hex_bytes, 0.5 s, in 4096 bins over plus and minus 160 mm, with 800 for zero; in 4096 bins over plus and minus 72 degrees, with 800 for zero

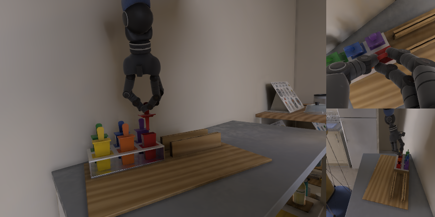R -65 52 591, -4 90 43, 100 6 -5, 0, tips 0 -14 175, 15 19 179, -15 -2 173. Camera 256, -1 11 99, 100 5 0

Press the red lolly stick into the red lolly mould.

78A80C8DC8018117FDFFF800800800800800800800800800
